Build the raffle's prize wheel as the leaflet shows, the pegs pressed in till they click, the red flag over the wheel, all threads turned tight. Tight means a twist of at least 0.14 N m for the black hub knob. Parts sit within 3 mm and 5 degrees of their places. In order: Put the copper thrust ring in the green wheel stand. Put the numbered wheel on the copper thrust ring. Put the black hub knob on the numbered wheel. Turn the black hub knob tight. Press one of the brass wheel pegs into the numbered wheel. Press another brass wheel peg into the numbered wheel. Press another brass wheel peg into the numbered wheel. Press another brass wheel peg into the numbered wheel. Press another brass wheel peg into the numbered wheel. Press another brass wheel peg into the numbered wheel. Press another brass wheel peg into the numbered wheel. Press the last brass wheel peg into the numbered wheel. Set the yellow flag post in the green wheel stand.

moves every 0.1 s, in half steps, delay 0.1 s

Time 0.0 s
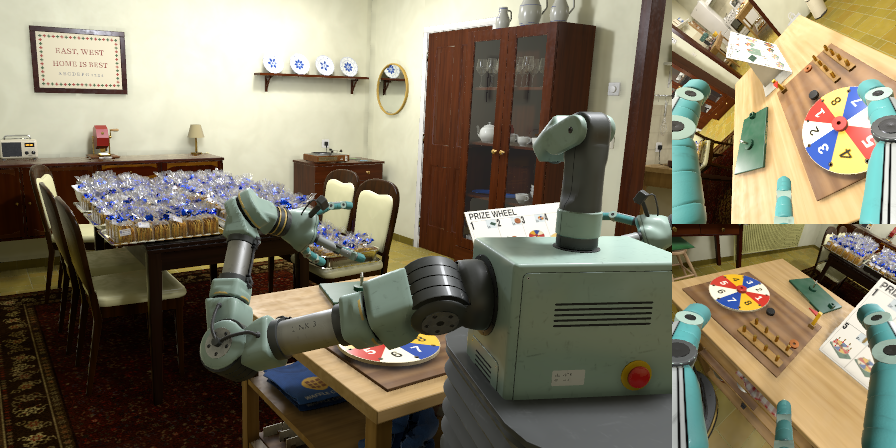C512 R644577566418538542551519584142t500418647i571541647m429541647e727610517 L505576568580535549544521413142t500582647i571459647m429459647e458608493

R501498497 L501498497
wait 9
R501492497 L499492498
R501478497e501480502 L499478498e499480503
R501460497e501462502 L501460497e499462503
R501446497e501448502 L501446497e499450503
R501446497e501448502 L501446497e501450504
R499456498e497458499 L501456497e503456501
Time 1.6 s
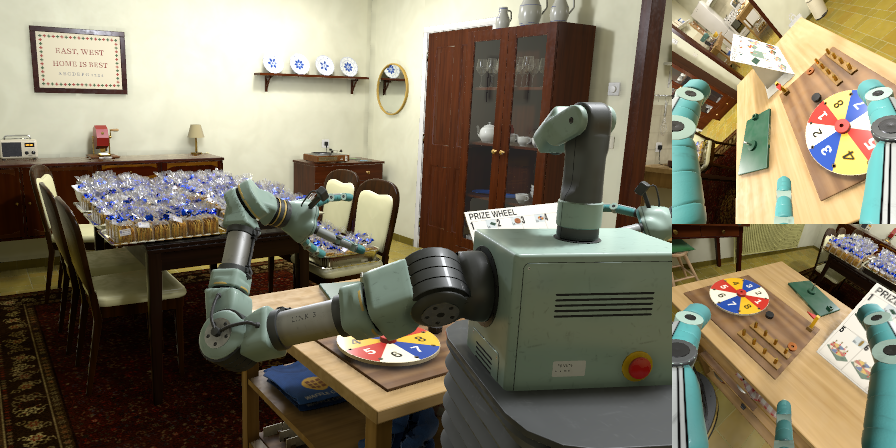C512 R644571566418538542551519584142t500418647i571541647m429541647e727604517 L505571568580535549544521413142t500582647i571459647m429459647e458603493

R499474498e497476497 L501472497e504472499
hold
R501498497
hold
hold
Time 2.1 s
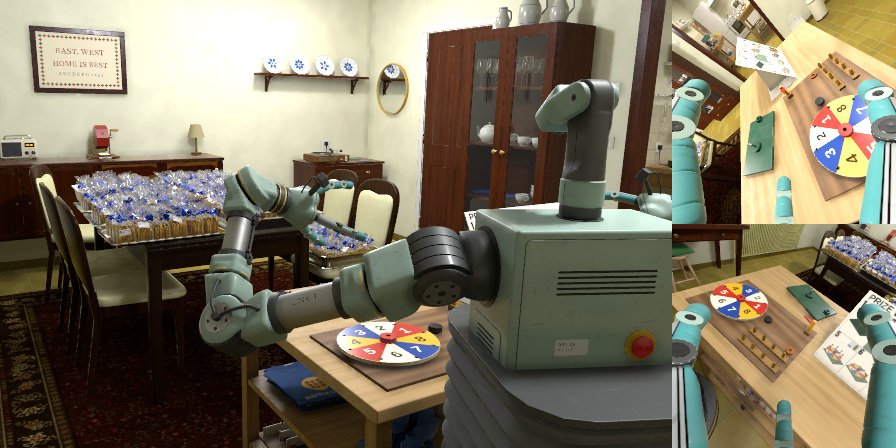C512 R644565566418538542551519584142t500418647i571541647m429541647e727599517 L505565568580535549544521413142t500582647i571459647m429459647e458597493

hold
B499501500
B495507500
B489516500
B482525499
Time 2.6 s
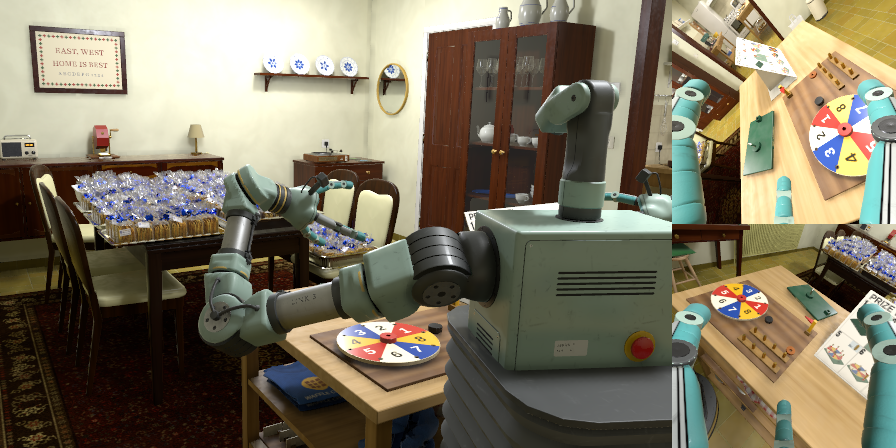C512 R643566565417538542551519584142t500418647i571541647m429541647e724598514 L504565567580536549544521413142t500582647i571459647m429459647e456597490

B476534499
B471541499
B467547499
B464551499
B462553499
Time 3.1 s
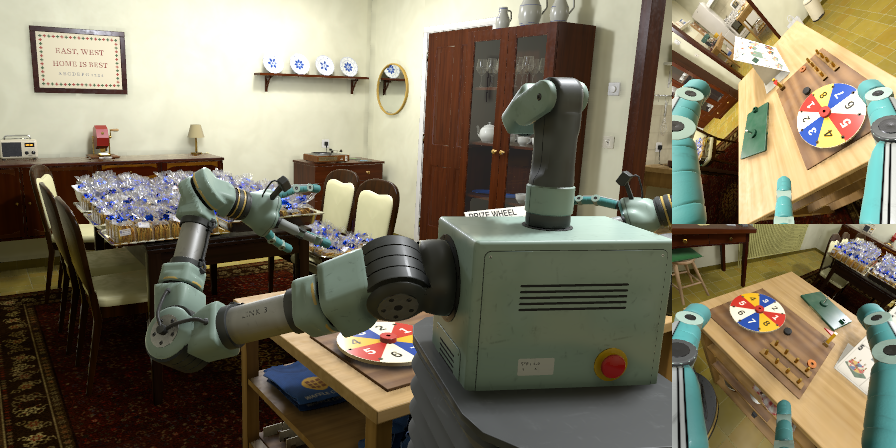C512 R624565548418538542551519584142t500418647i571541647m429541647e709598500 L485565550580535549544521413142t500582647i571459647m429459647e440597477

B461554499
L499498498 B462554499
B464551499
B467547499
B471541499
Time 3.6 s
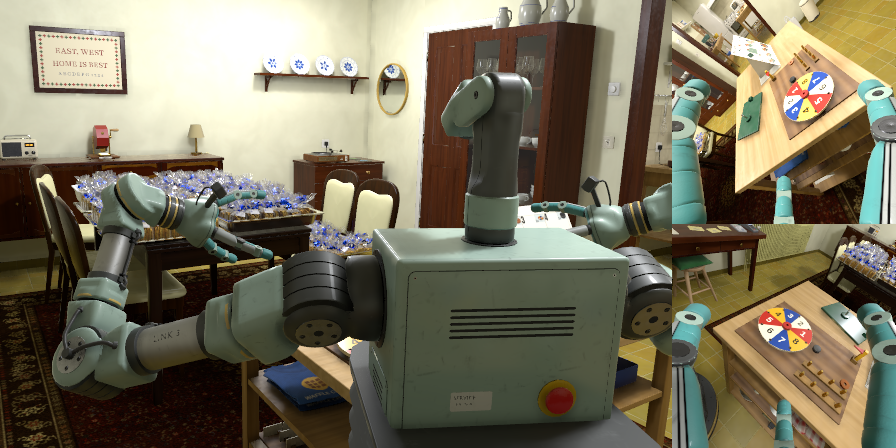C512 R598565524418538542552519584142t500418647i571541647m429541647e683598476 L459565527580535548544521412142t500582647i571459647m429459647e415597454

B476534499
B481525499
B488516500
B495508500
B501507500
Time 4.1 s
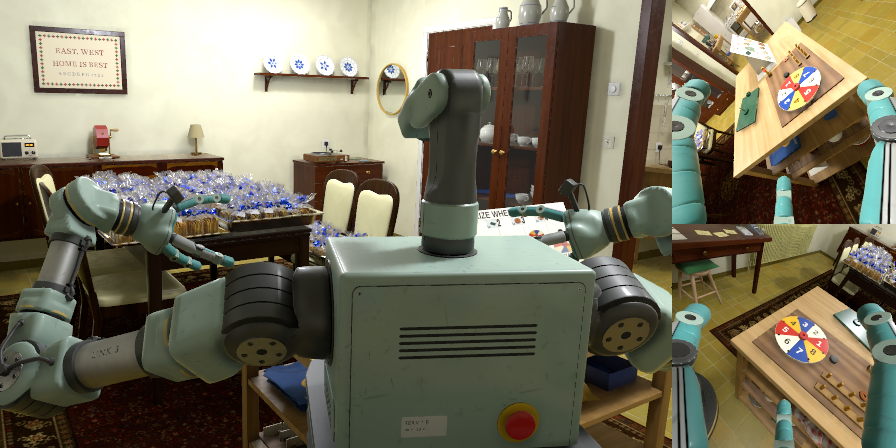C512 R585565512418538543552518583142t500418647i571541647m429541647e668599462 L446565515580535548543521412142t500582647i571459647m429459647e400597441

B506514500
B510526499
B513538499
B516547499
B519554499
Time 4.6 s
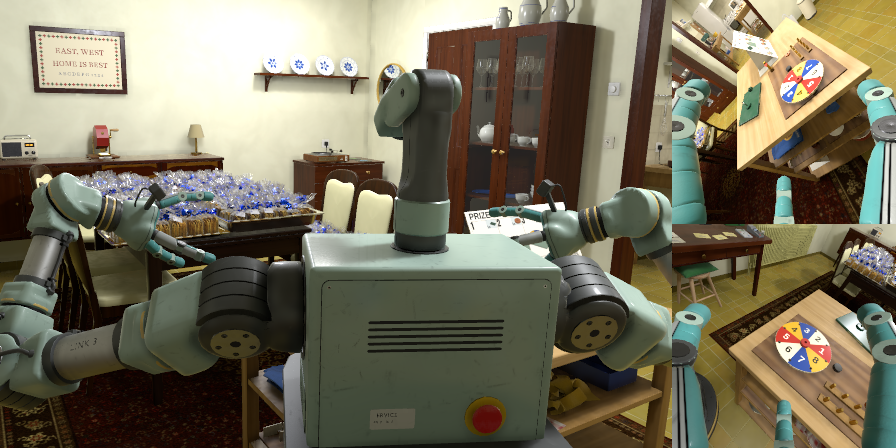C512 R570565516418538543552519583142t500418647i571541647m429541647e652598466 L431565519580535548543521412142t500582647i571459647m429459647e383597444

B521559498
B522561498
B522561499
B521560499
B519556499
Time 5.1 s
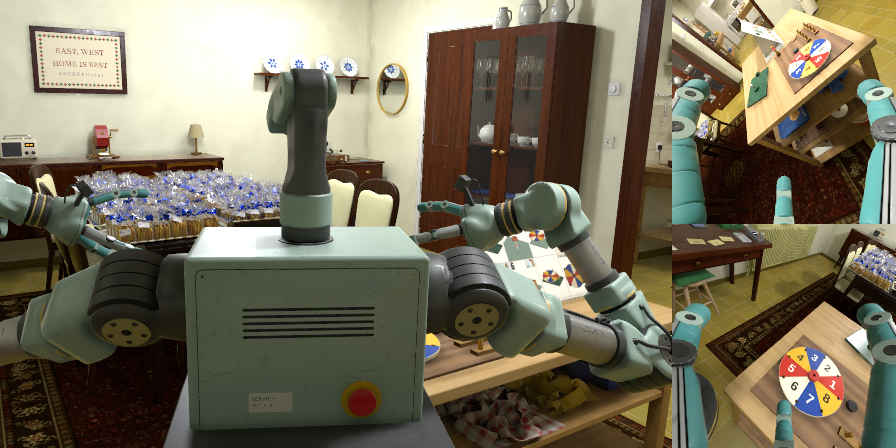C512 R540565523418538543553519583142t500418647i571541647m429541647e625598471 L401565527581535547543521412142t500582647i571459647m429459647e357597452

B517549499
B514541499
B511531499
B507519499
B504508500
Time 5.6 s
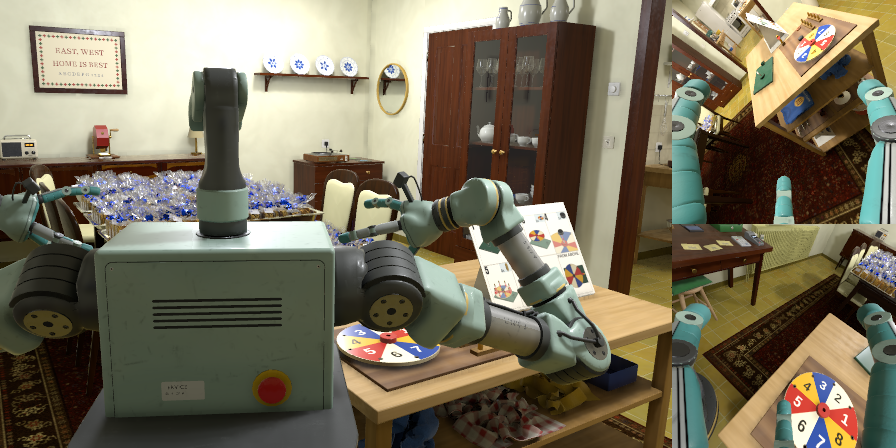C512 R517565528419539543553519583142t500418647i571541647m429541647e600599476 L378565533581535547542521412142t500582647i571459647m429459647e332597458

B504502500
B508503500
B515506500
B523509500
B530511500
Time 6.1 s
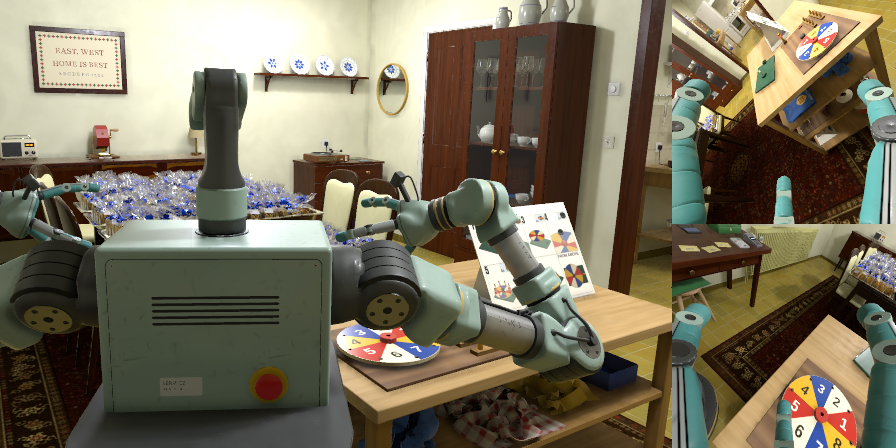C512 R515565532418538544553519583142t500418647i571541647m429541647e596598480 L376564536581535547542521412142t500582647i571459647m429459647e328597462

B535513499
B540515499
B545517499
B549519500
B553521500
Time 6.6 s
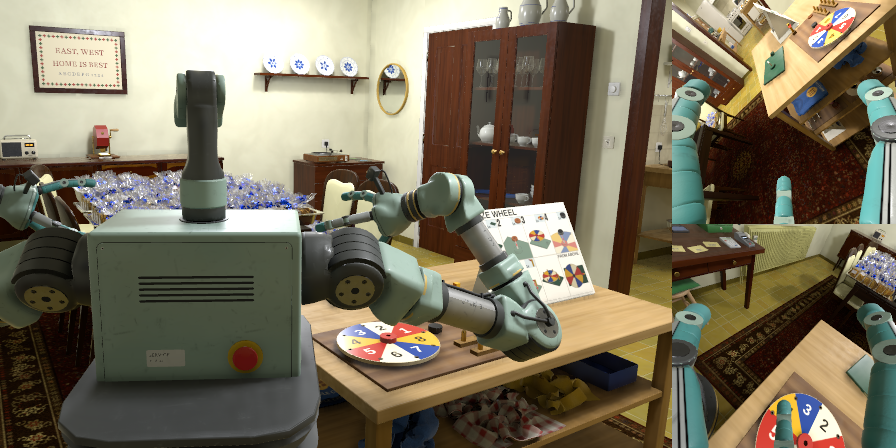C512 R505565552419538544553519583142t500418647i571541647m429541647e587598499 L366565557581535547542521412142t500582647i571459647m429459647e319597481

B557522500
B560523499
B562523499
B564524498
B563524499
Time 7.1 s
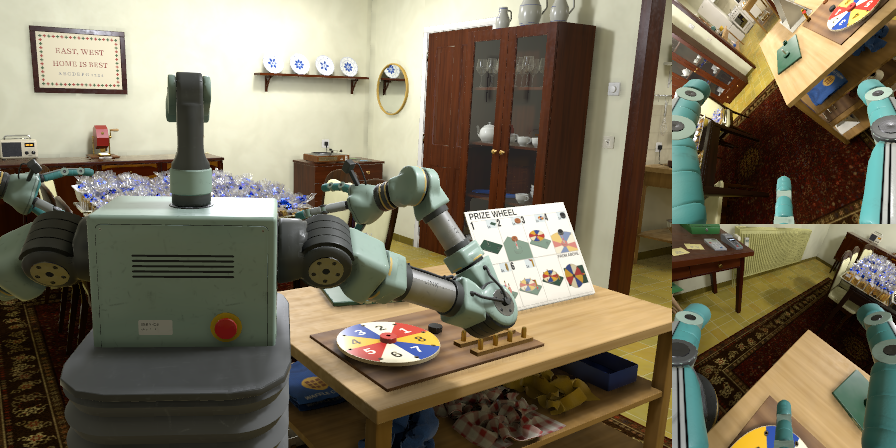C512 R493565579418537544553519583142t500418647i571541647m429541647e573598528 L354563585581535547542522412142t500582647i571459647m429459647e304597511

B563524500
B561523500
B559524502
B556522501
B553520499
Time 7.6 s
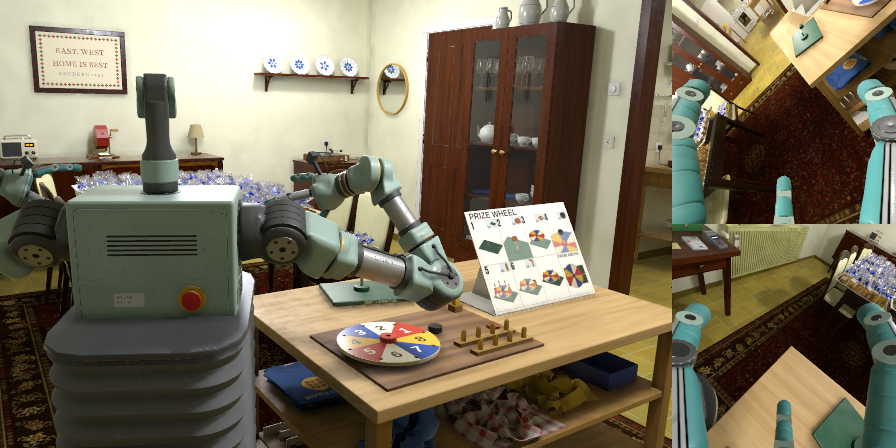C512 R473564611419538544553518583142t500418647i571541647m429541647e557598560 L334564616581535547542522412142t500582647i571459647m429459647e288597544

B549518498
B545517498
B540515499
B536514497
B528511500
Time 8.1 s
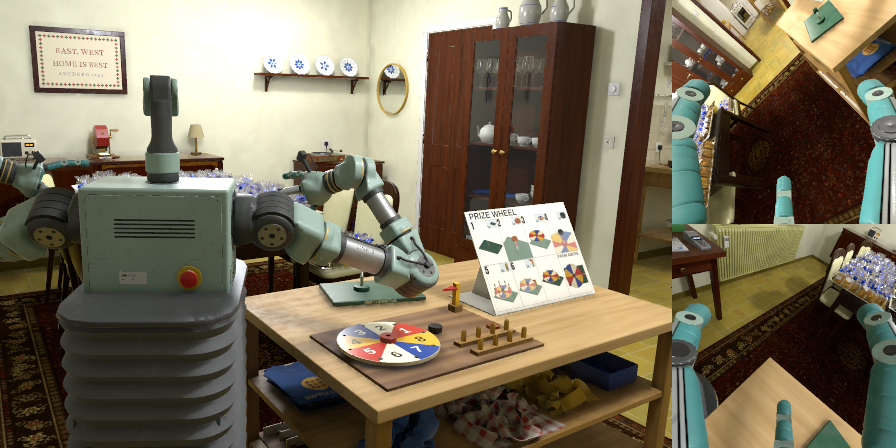C512 R465566638419538544554520582142t500418647i571541647m429541647e545598584 L326564644581536546541521411142t500582647i571459647m429459647e276597568

B521509501
B515506501
B509503500
hold
hold
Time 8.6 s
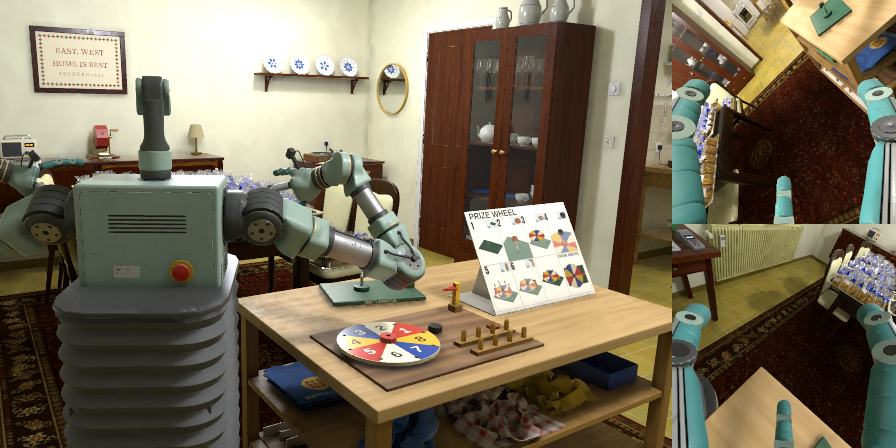C512 R459565646419538544554519582142t500418647i571541647m429541647e540598595 L320564652581535546542521411142t500582647i571459647m429459647e271597578

hold
hold
hold
hold
hold
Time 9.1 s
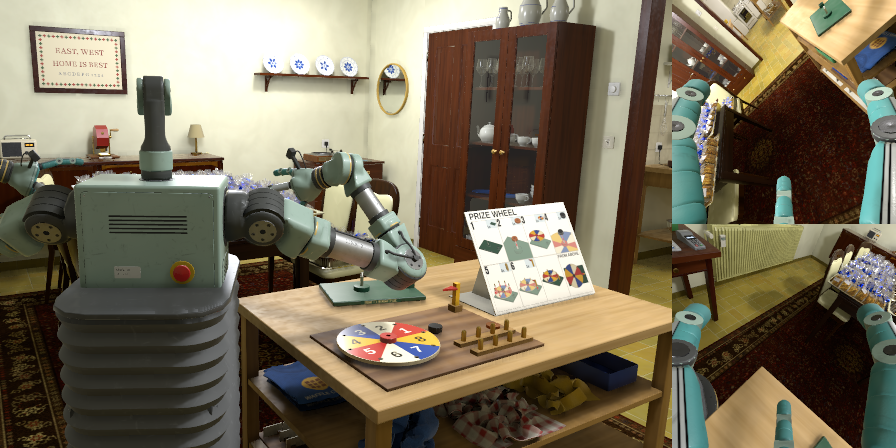C512 R459565645419538544554519582142t500418647i571541647m429541647e540597595 L320564651581535547542521412142t500582647i571459647m429459647e271597578

hold
R494500502
hold
hold
hold
R511502509490510497500t500507500i494497500m506497500
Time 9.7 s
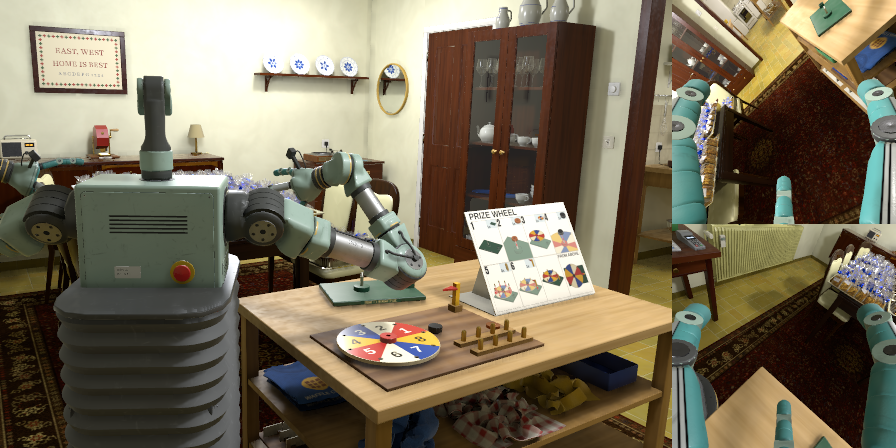C512 R459565645419538544554519582142t500418647i571541647m429541647e540597595 L320564651581535547542521412142t500582647i571459647m429459647e271597578

R531504517483520493500t500512500i490494500m510494500
R556506527480532484500t500511500i490494500m510494500
R573510534481540475500t500509499i491495499m509495499
R591512543482544466500t500506500i491495500m509495500
R601512548483548463500t500505500i490495500m510495500
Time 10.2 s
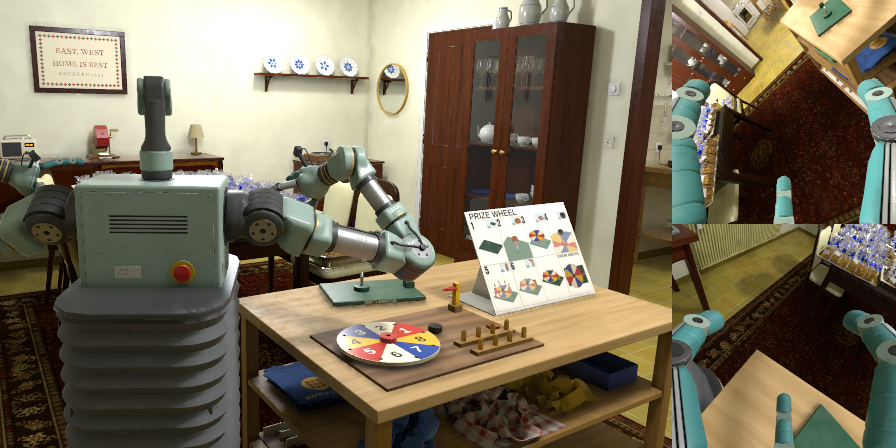C512 R469566649431549552568522570120t500432647i559534647m441534647e545588590 L320564651581535547542521412142t500582647i571459647m429459647e271597578

R606512550485548463500t500505500i490494500m510494500
R607512552487550462500t500507500i490494500m510494500
R607514552487552462500t500508500i490494500m510494500
R609516551486554460500t500508500i490494498m510494498
R610516549486554460500t500508500i490494494m510494494
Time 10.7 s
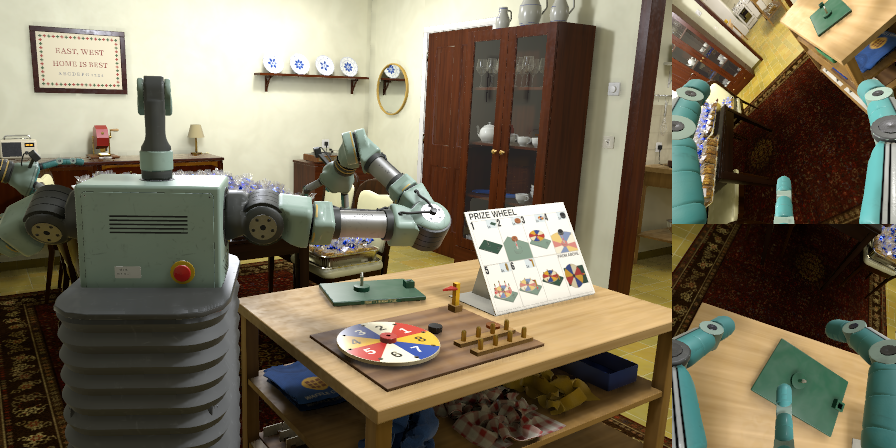C512 R496570659470571564593506537090t500442647i544525647m456525647e551567581 L320564651581535547542521412142t500582647i571459647m429459647e271597578

R612518542488554460500t500509500i490494490m510494490
R613518533490554459500t500509500i490494488m510494488
R613522522491556461500t500512494i496498494m504498494
R618522510493552468500t500512490i497499496m503498496e501514502
R612522500497546480500t500512487e507566502
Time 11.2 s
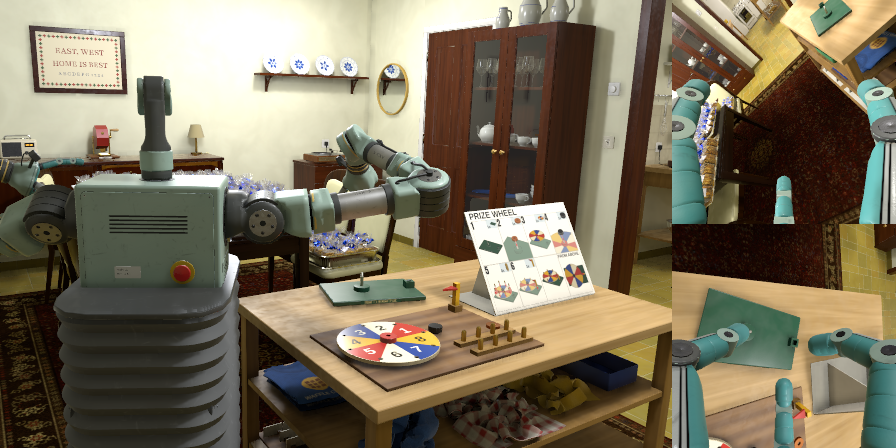C512 R524574666520578559597478497056t500457645i528516634m472516634e550548579 L320564651581535547542521412142t500582647i571459647m429459647e271597578

R585518494499532490500t500509496i496497497m505497497
R551514495501522497500t500509501i487492493m513493493
R530512494500514500500t500497503i501500500m499501500e503578503 Le499494504
R523510494501512502500t500498496e502562495
R526510491500512500500t500497496i507504503m493504503e504546486
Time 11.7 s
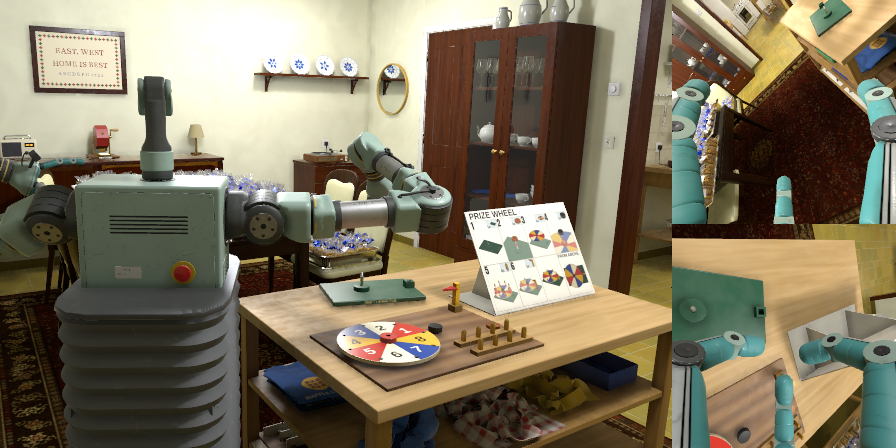C512 R543577663540576551592470474035t500471638i520512630m480512630e551560580 L321564651581535547542521412142t500582647i571459647m429459647e271597578

R530510490500512500500t500500497e505540479
R530510490501510502500t500500498e503536478
R530508490501510502500e504528473 Le499494504
R532508483503512501500e505522466
R536512477503514501500e505520460
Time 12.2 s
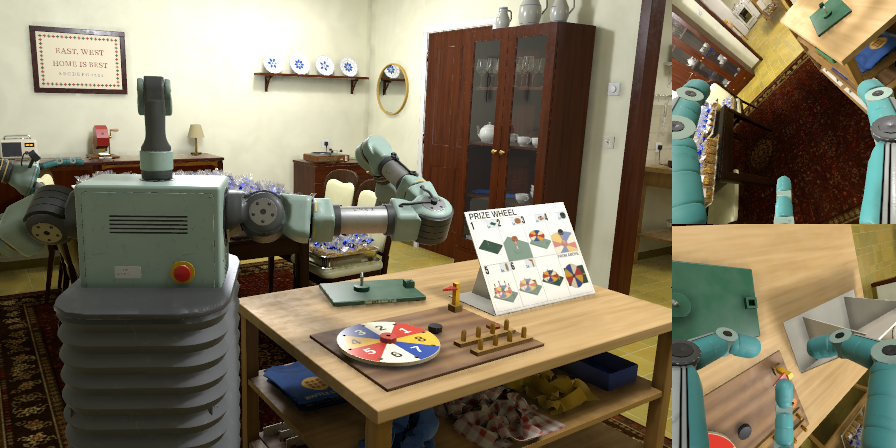C512 R550579660542577548590472466047t500468633i527516633m473516632e551564577 L320564651581535547542521412142t500582647i571459647m429459647e271597578

R540510474503516501500e505520454
R540508474503516501500e504518456
R550512466498520507500e503518454
R567516447491526516500
R582520430486532526500
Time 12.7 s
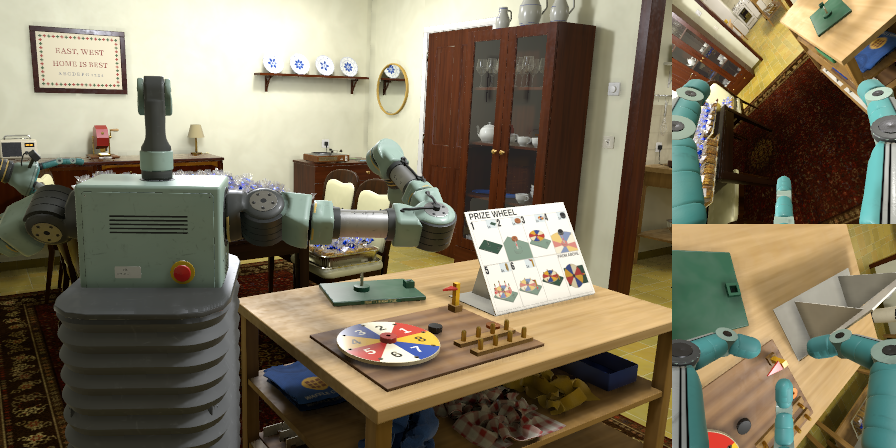C512 R560581653546577544585474455047t500468632i527516633m473516632e552567570 L320564651581535547542521412142t500582647i571459647m429459647e271597578

R589522421483536531500
R592524418484538533500
R592526416484540533500
R590532416484540533500
R587542421486540534500
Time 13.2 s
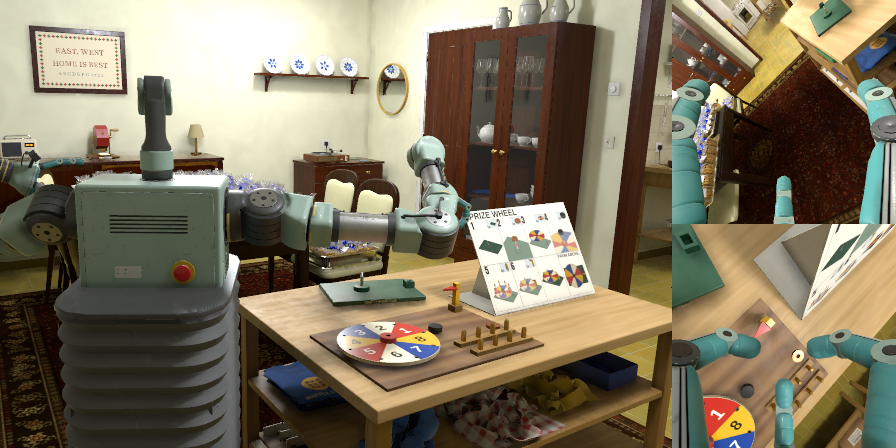C512 R580586634535591523575487435047t500468632i527516633m473516632e552568563 L320564651581535547542521412142t500582647i571459647m429459647e271597578

R584552425486540534500
R579564428488540534500
R567576437488540532500
R550590453488540532500
R531592473488532527500
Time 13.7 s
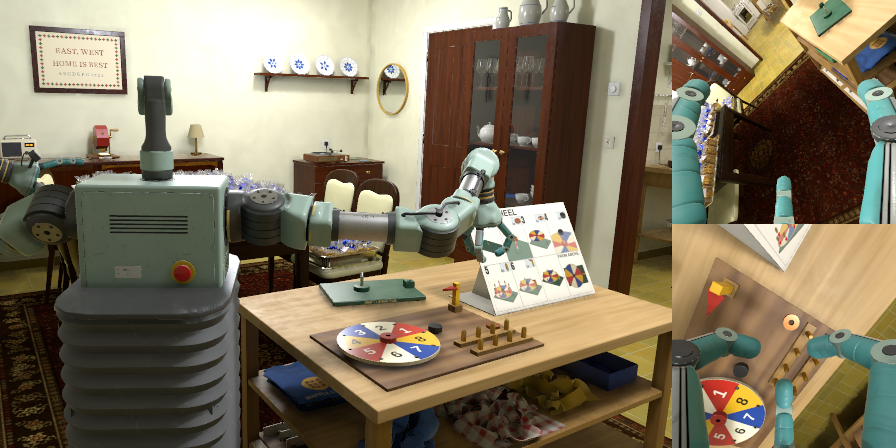C512 R599599616512599506553498415047t500468632i527516633m473516632e552567562 L320564651581535547542521412142t500582647i571459647m429459647e271597578

R513582487493520517500e498514526
R502566495
R496548499
R496530501
hold
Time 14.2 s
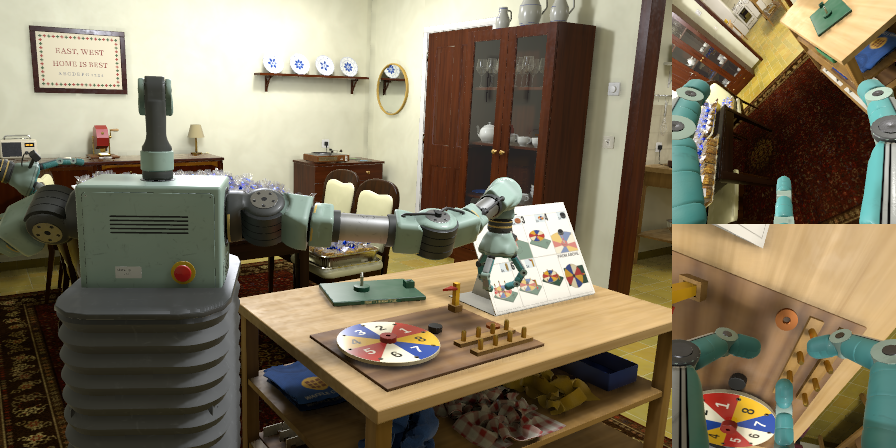C512 R603616612499600499540500408047t500468632i527516633m473516632e552570565 L320564651581535547542521412142t500582647i571459647m429459647e271597578

hold
hold
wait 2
R492500501
hold
hold
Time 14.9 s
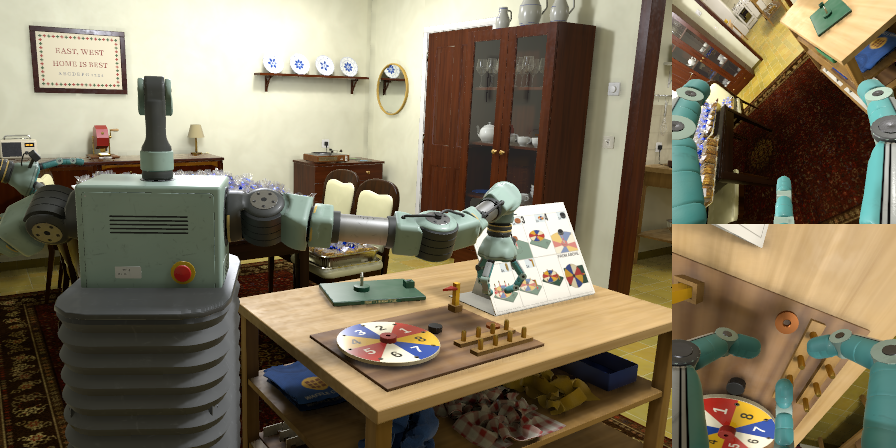C512 R603618612500600500540500408047t500468632i527516633m473516632e552571565 L320564651581535547542521412142t500582647i571459647m429459647e271597578

R494500502
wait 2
R500516500
R504532499
R504558499
R502572499
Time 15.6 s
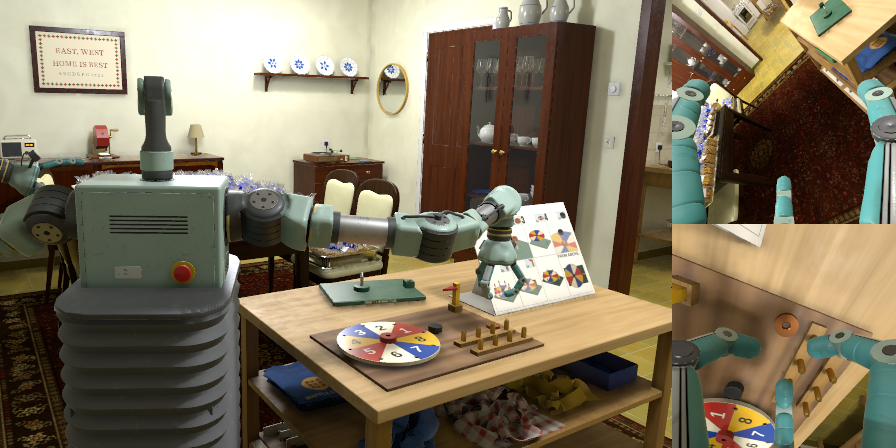C512 R603622612500600500540500408047t500468632i527516633m473516632e552571565 L320564651581535547542521412142t500582647i571459647m429459647e271597578

R497574499
R496564499
R494548500
R496532499
R496516499
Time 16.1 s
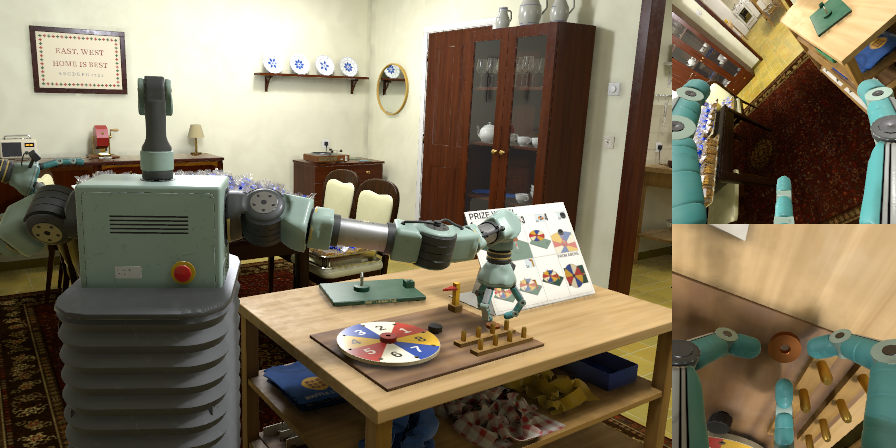C512 R604636612500600499540500408047t500468632i527516633m473516632e551576565 L320564651581535547542521412142t500582647i571459647m429459647e271597578

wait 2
R494500500
hold
R494502500
R496514499
R495528498
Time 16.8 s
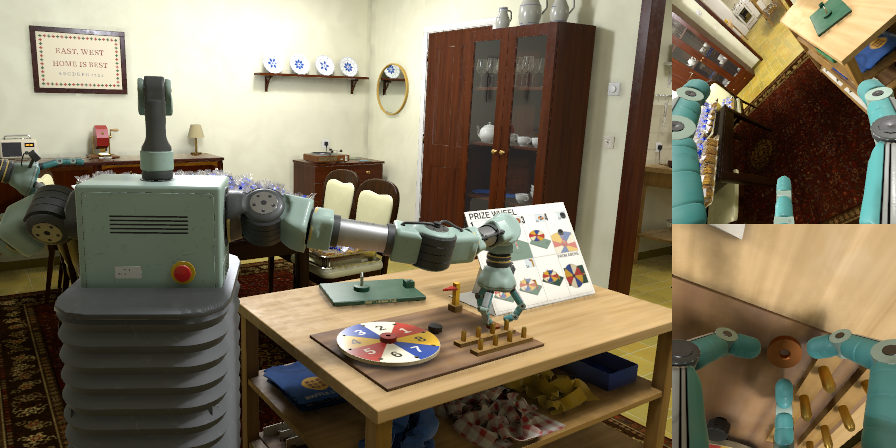C512 R604637612500600500540500408047t500468632i527516633m473516632e551577565 L320564651581535547542521412142t500582647i571459647m429459647e271597578

R495530498
R494522500
R494510500
hold
hold
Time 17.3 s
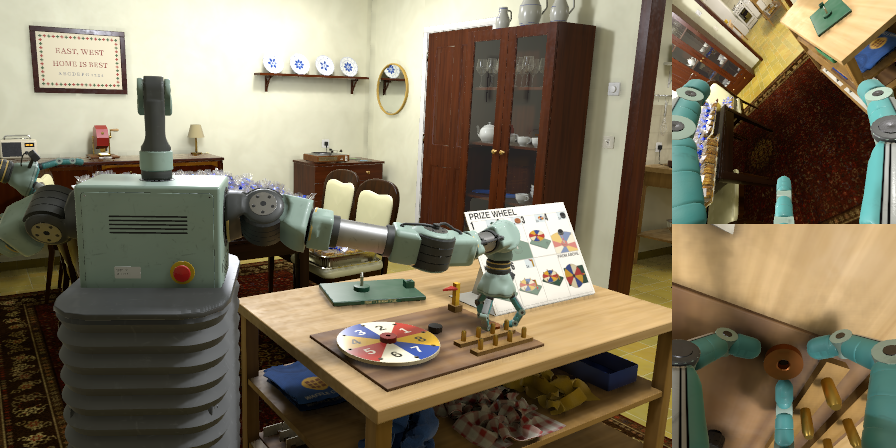C512 R604641612500600500540500408047t500468632i527516632m473516632e551578565 L320564651581535547542521412142t500582647i571459647m429459647e271597578

Rt500500501
hold
Rt500503501i497498501m503498501
Rt500504501i496498501
R495506498500500500500m504498501
Rt500506500i496497500m504497500
Ri496497500m504497500
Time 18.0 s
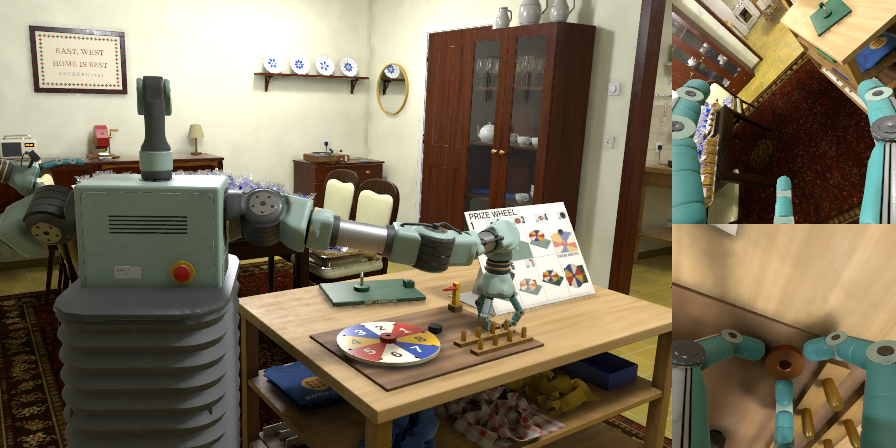C512 R604641612500600500540500408039t500472633i524514632m476514632e551578566 L320564651581535547542521412142t500582647i571459647m429459647e271597578

Rt500504500m504498500
Ri496498501m504498501
Rt500499500i499499500m501499500
Rt500502498i495497497m505497497
Rt500505496i491495494m509495494
Rt500506497i490495495m510495495
R494500500
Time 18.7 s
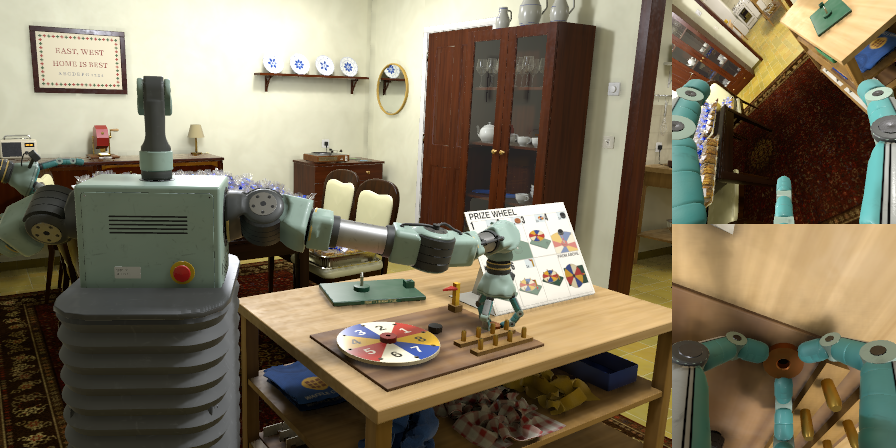C512 R604642612500600500540500408030t500476631i520511631m480511631e551578565 L320564651581535547542521412142t500582647i571459647m429459647e271597578

R494494500m509495496
R494484500
R494470500
R494448500
R490426501
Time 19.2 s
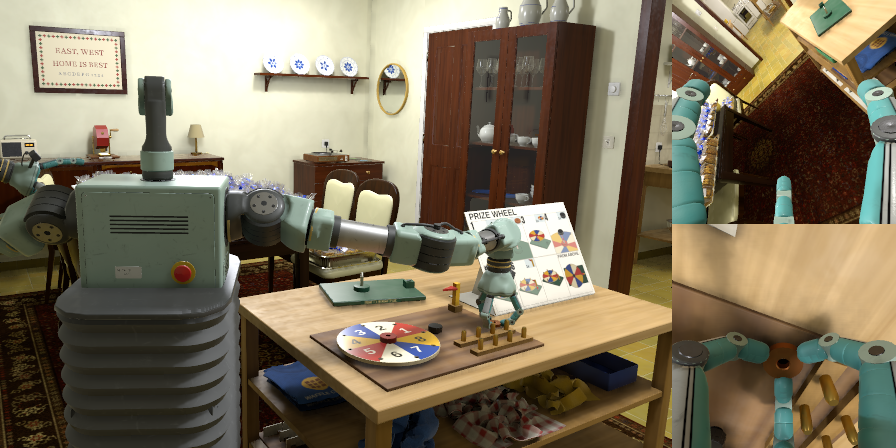C512 R604640612500600500540500408030t500476631i520511631m480511631e551577565 L320564651581535547542521412142t500582647i571459647m429459647e271597578

R479404512
R464394525
R441406544
R419426560
R402456572
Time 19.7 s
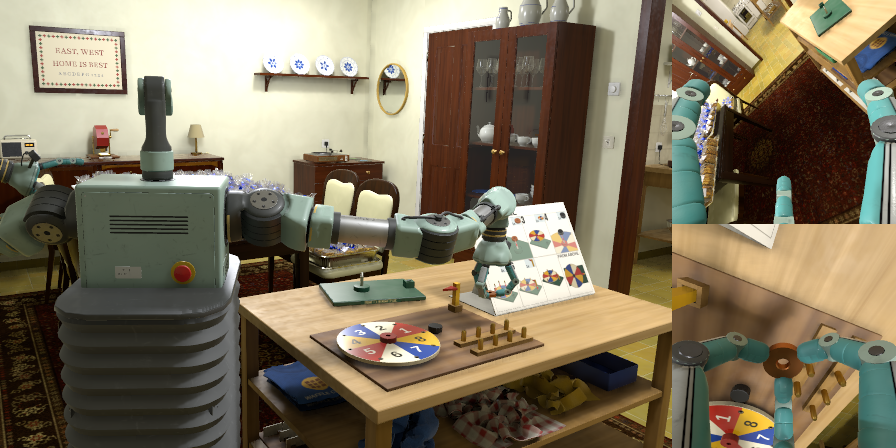C512 R599619616500600501540500408030t500476631i520511631m480511631e552571564 L320564651581535547542521412142t500582647i571459647m429459647e271597578

R393478577
R391494578
R390498580
R390500580
R390500580
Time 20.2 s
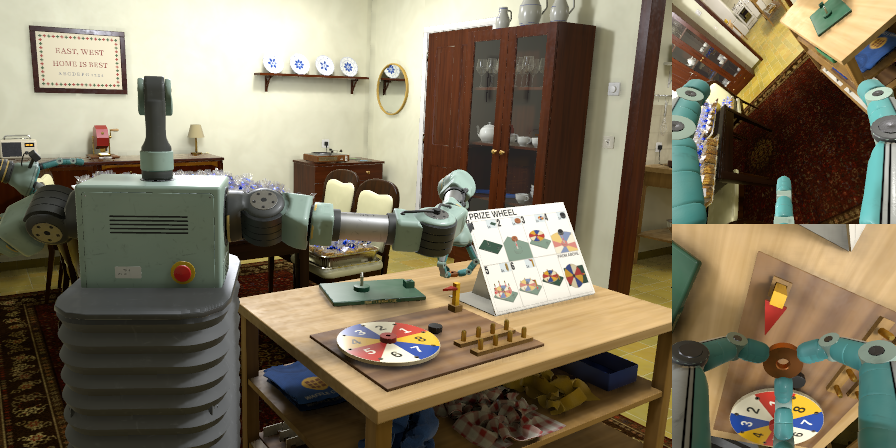C512 R576613633501600500540499408030t500476631i519511631m480511631e552569569 L320564651581535547542521412142t500582647i571459647m429459647e271597578

R392502579
R393500581
R393502581
R391502582e482450565
R391502582e477444569
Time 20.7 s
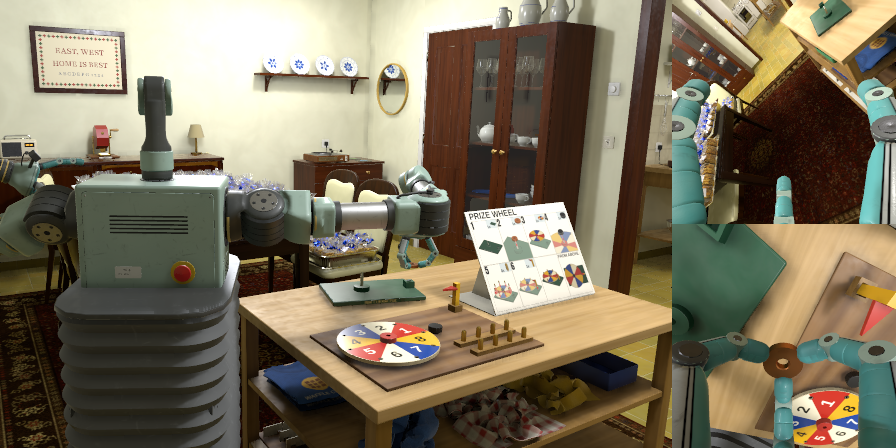C512 R552613651501600499540499408030t500476631i519511631m480511631e550560583 L320564651581535547542521412142t500582647i571459647m429459647e271597578

R393500581e469436576
R398504578e464438574
R406506570e462448568
R421512559e465466559
R438518549e471476544
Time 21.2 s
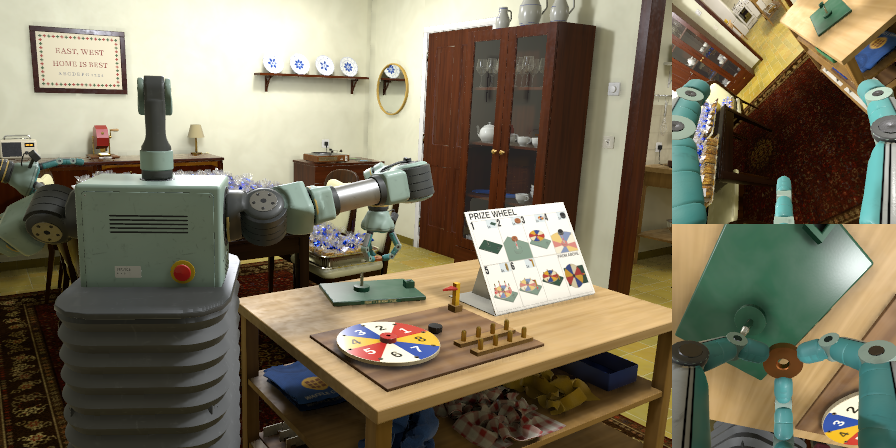C512 R529614668501600499540499408030t500476631i519511631m480511631e542545602 L320564651581535547542521412142t500582647i571459647m429459647e271597577

R462524530e483488525
R482524515e496496506
R495518504
hold
hold
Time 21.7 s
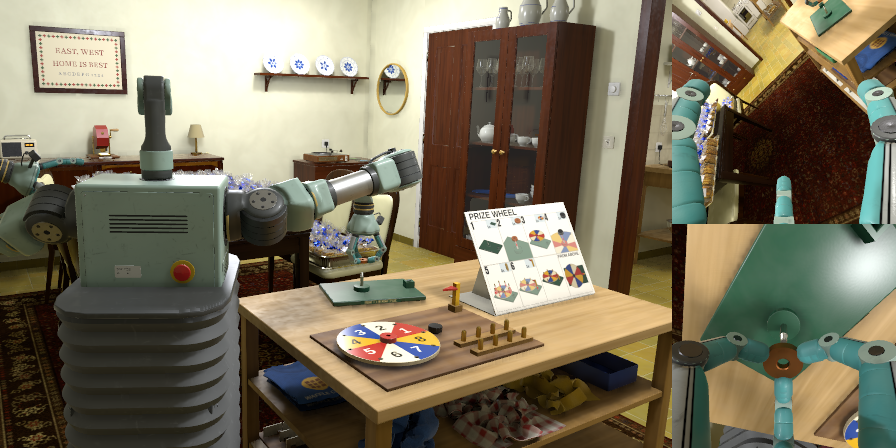C512 R521618674500600500540500408030t500476631i519511631m480511631e537542610 L320564651581535547542521412142t500582647i571459647m429459647e271597578

R497502503
hold
R497504503i492495495m508494495
R499514503
R499526503e504504494
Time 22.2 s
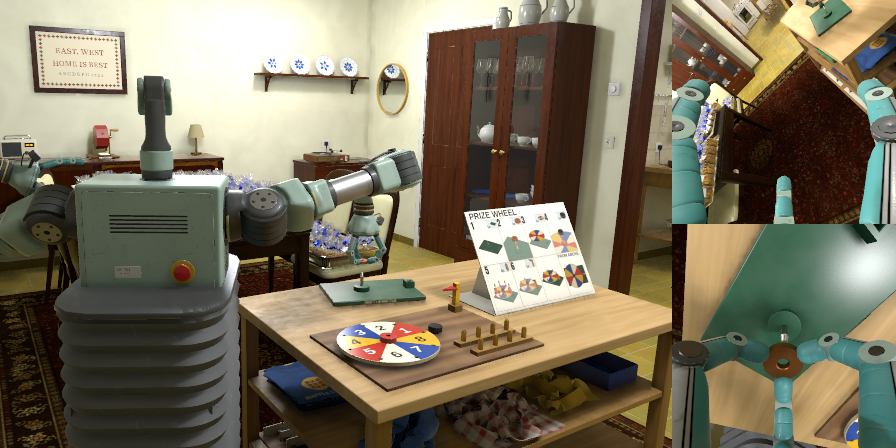C512 R521618674500600500540500408030t500476631i520510631m480511631e537542611 L320564651581535547542521412142t500582647i571459647m429459647e271597577

R499532503e502500495
R499530504
R499526503
R498524501
R498524501e504504494
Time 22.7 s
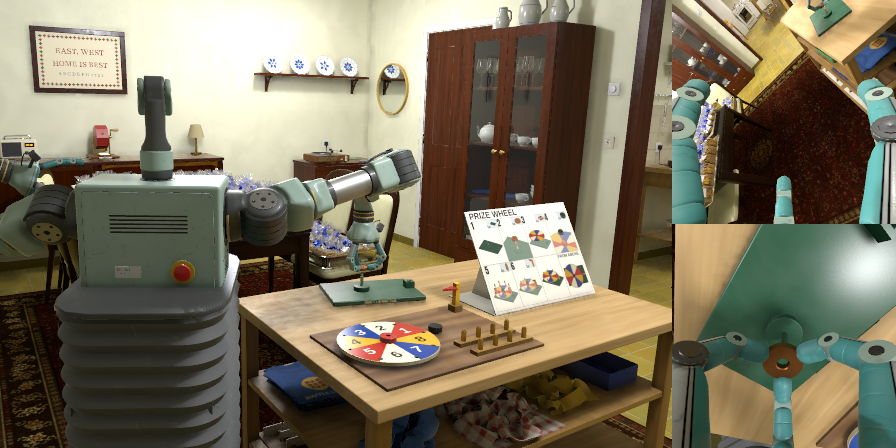C512 R521624675500600500540500408030t500476632i520510631m480510631e536542612 L320564651581535547542521412142t500582647i571459647m429459647e271597578

R498526501e503504497
R499528503e501500497
R497530503e502504499
R497532503e502506499
R497532503e502508499
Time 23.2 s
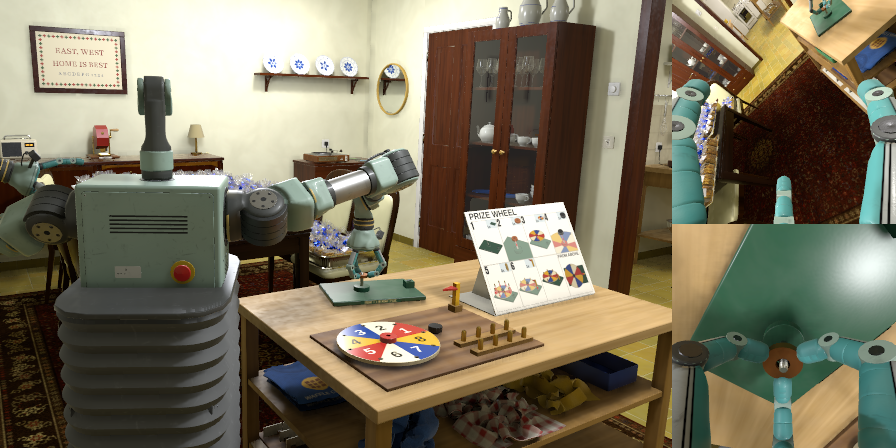C512 R521630675500600500540500408030t500476632i520510631m479510631e535542614 L320564651581535547542521412142t500582647i571459647m429459647e271597578

R499528503502500499500
R499522503
R497514503
hold
hold
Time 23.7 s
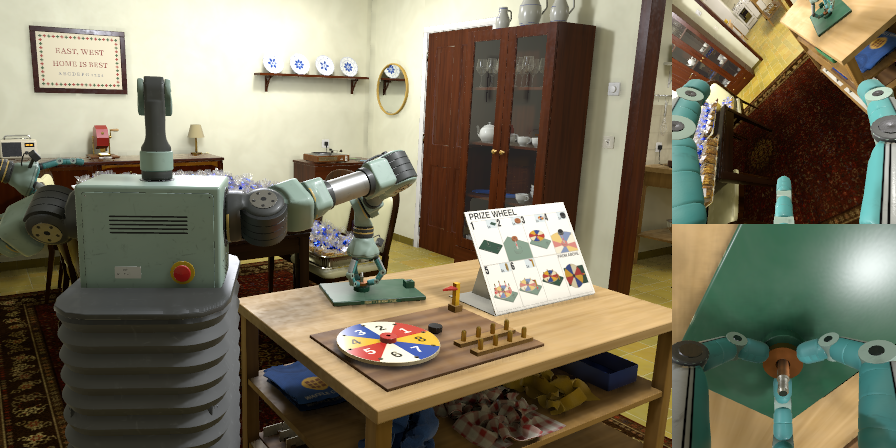C512 R521635675500600500540500408030t500476632i520510631m479510631e534543616 L320564651581535547542521412142t500582647i571459647m429459647e271597578

hold
Rt500503499i496497498m505497498
Rt500501500i499500500m501500500
Rt500498500i501501500m499501500
Rt500497500i502501500m498501500
Rt500496500i503501500m497501500
hold
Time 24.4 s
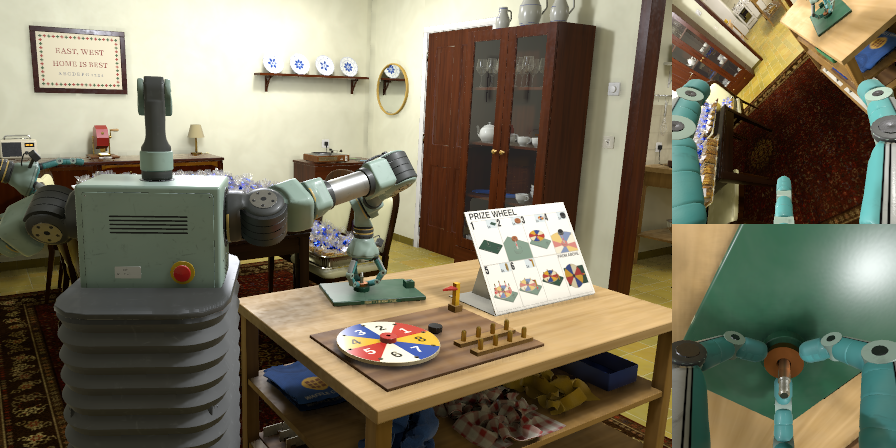C512 R521635675500600501540501408035t500474632i521512632m477512632e534543616 L320564651581535547542521412142t500582647i571459647m429459647e271597578

Rt500498500
Ri502502500m499501500
Rt500499500m499502500
R498502501
Rt500499501i501501501
hold
R498492501t500497501i503502501m497502501
R498474501
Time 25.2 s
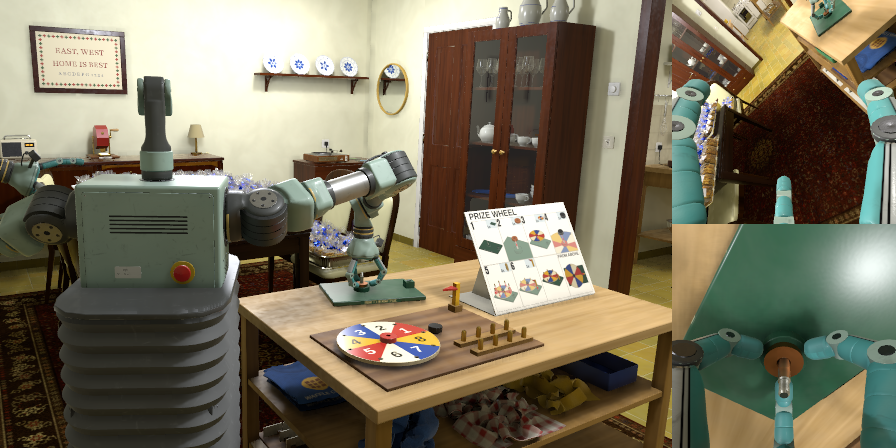C512 R521635675500600501540501408042t500470633i525514633m475514632e534543616 L320564651581535547542521412142t500582647i571459647m429459647e271597578

R497450499
R498428494
R502418474
R505424441 L496504501
R511442409e558502391
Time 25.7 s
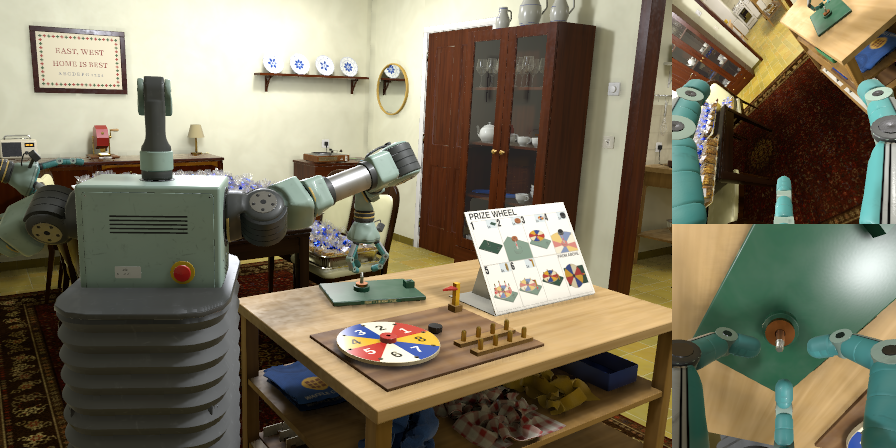C512 R522619670500600501540501408048t500468633i528516633m472516633e537536607 L320564651581535546542521411142t500582647i571459647m429459647e271597578

R515466389e567536375
R512486399e562566386
R505500428e545566415
R500504456e529562443
R498504471e520548455
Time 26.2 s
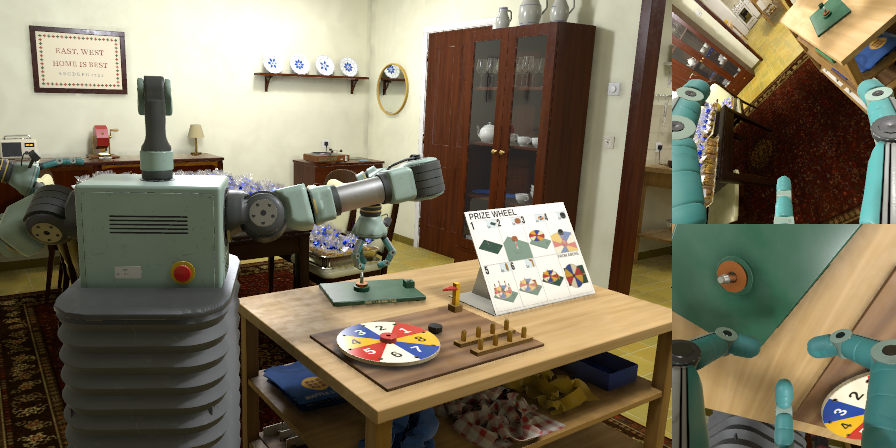C512 R525614651500600502540502408048t500468633i528516633m472516633e547543588 L321564651581535547542521412142t500582647i571459647m429459647e271597577

R497504473e517544458
R498502475e515540459
R497502472e513528457
R501502455497498499500e505470446
R507504434e494412426
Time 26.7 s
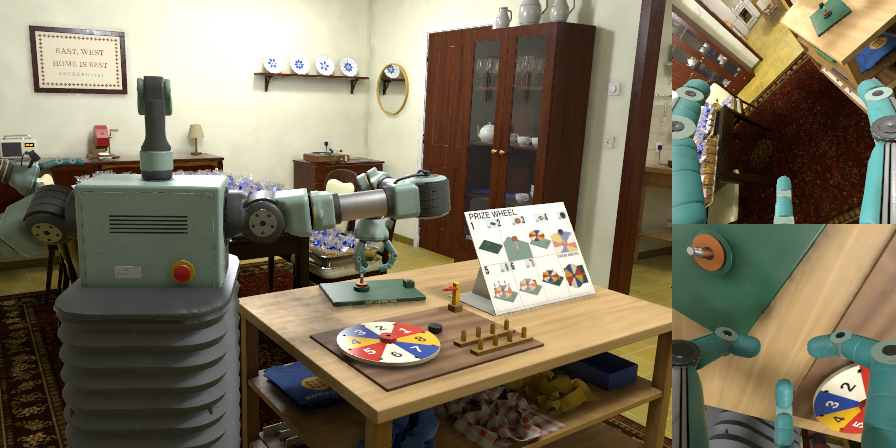C512 R525615642500600501540501408048t500468633i528516633m472516633e550552580 L320564651581535547542521412142t500582647i571459647m429459647e271597578

R512500413
R512500394
R513500383
R515502378
R515502378498502501500
